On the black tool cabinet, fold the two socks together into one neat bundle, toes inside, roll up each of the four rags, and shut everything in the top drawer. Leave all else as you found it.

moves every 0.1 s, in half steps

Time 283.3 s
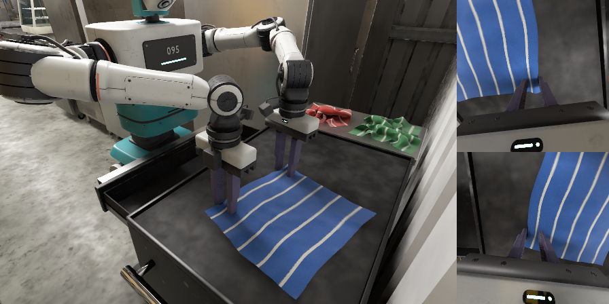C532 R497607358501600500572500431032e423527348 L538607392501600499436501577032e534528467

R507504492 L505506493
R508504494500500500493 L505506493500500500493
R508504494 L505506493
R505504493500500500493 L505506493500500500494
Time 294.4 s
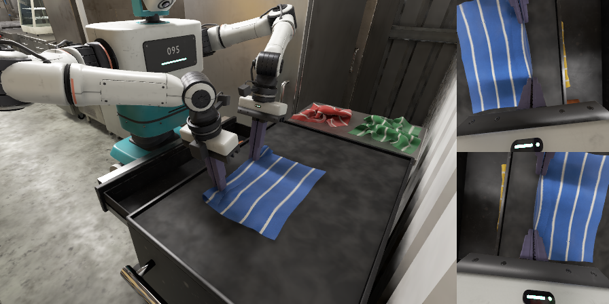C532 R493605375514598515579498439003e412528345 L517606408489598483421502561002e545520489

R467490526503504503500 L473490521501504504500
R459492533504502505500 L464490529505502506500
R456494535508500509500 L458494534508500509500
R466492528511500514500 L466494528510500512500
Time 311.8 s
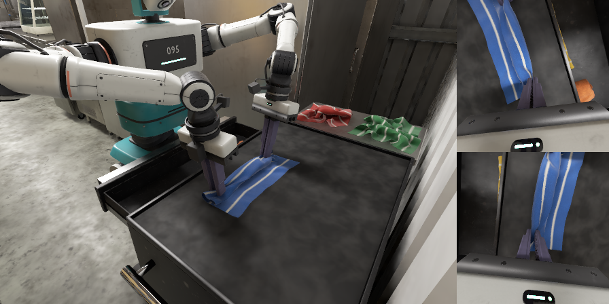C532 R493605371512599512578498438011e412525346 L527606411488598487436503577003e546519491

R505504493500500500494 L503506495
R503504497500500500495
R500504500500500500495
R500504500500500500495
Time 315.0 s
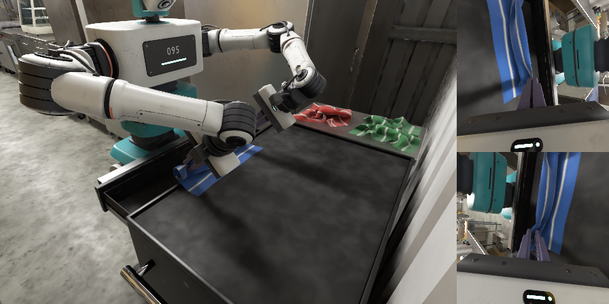C532 R473596386456570557555571456010e429532349 L506596428435570529444429544003e544532481

R478504518506500508500 L479504519506500508500
R480506516505500506500 L478508518505500506500
R484514513504500505500 L484514513504500505500
R491520508503500503500 L491520508
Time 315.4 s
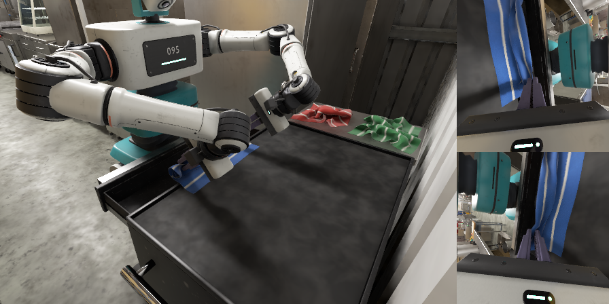C532 R469598389453566559552574458010e428534349 L502598431432566532447426541003e545534482

R495522504 L497522503
R498518501 L498518501
R500510500 L500510500
hold
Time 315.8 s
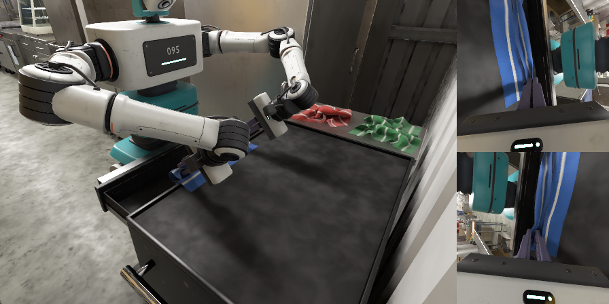C532 R469601389453566559552575459010e428536349 L502601431432566532448426541003e545536482

hold
hold
R494500505 L494500505
R489500509 L489500509
R489502509 L489500509
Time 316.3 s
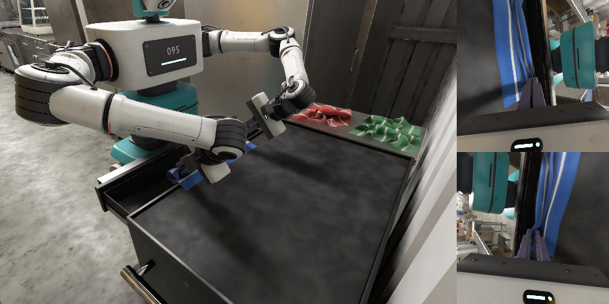C532 R467601391453566559552575459010e427536348 L500602432432566532447426541003e546536483

R492504506 L492504506
R496508501 L497510503
R500512497 L502514499
R506510495 L506508495
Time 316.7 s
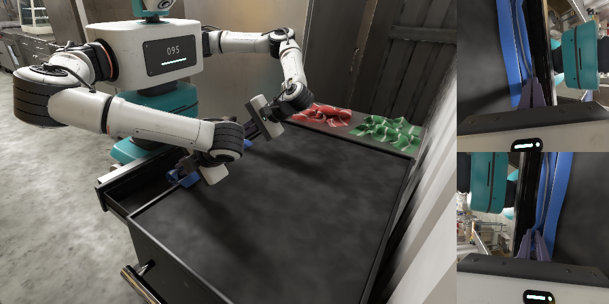C532 R467603391453566559552575459010e426536348 L500604433432566532447426541003e546537483

R509502492 L509500492
R506498495
L502500499
hold
R502500499
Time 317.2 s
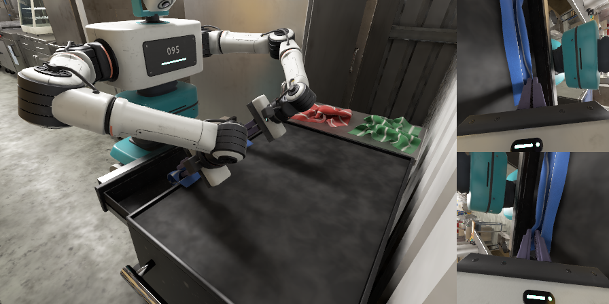C532 R468603390453566559552575459010e428537348 L501603432432566532447426541003e546537482

hold
hold
hold
R502496499 L503496497
R506494495 L506494495
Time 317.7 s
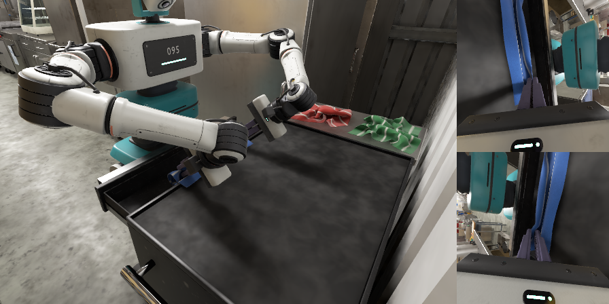C532 R468603390453566559552575459010e428537348 L502603432432566532447426541003e545537482

R509490492 L509490492
R511486491 L511488491
R512484490 L512486490
R514486492 L512488490
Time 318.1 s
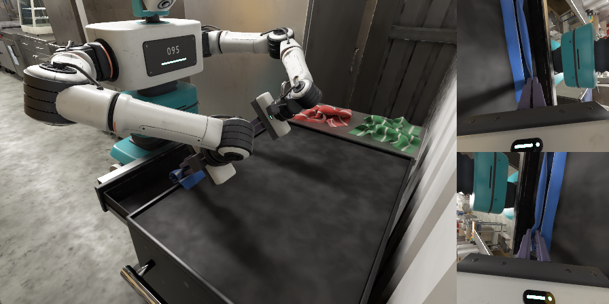C532 R471600387453566559552575459010e430536349 L504600430432566532447426541003e545536481

R512492490 L512492490
R514498489 L514498489
R516502487 L516502487
R517502486 L517502486
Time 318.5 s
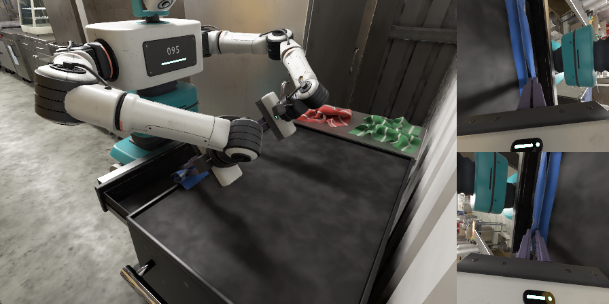C532 R474599385453565559552575459010e433536350 L507600427432566532448426541003e543537478

R517504486e518500509 L517504486
R516504487499500498500e519498508 L516506487
R516506487 L514508489
R514510489497500497500 L514510489500500497500
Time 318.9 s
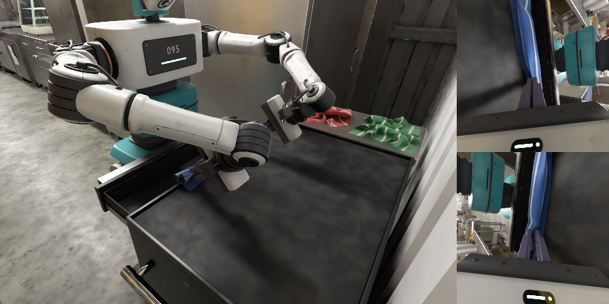C532 R478600382454566559553574458010e437537352 L511601424432566532447426541003e541539474

R514512489 L516510487499500496500
R516508487497500497500 L516508487497500497500
R516506487496500498500 L516506487496500495500
R516504487496500495500 L516504487496500495500
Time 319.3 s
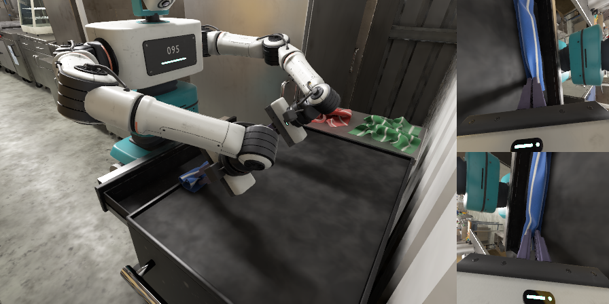C532 R481602379455568557554572457010e439538354 L514603421434569531445428543003e539540472

R516504487496500495500 L516504487496500495500
R516504487496500495500 L516504487496500495500
R516504487496500495500 L516502487496500495500
R517502486496500495500 L516502487496500495500
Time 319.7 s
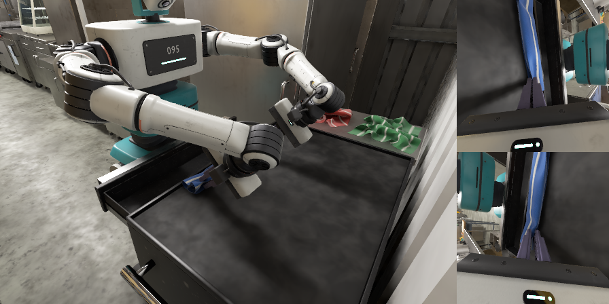C532 R485603377458572556557569455010e441538355 L518603419436571529443431545003e538540469

R514500489497500497500 L514502489496500495500
R509500492497500497500 L511502491
R505502496 L506500495499500498500
hold
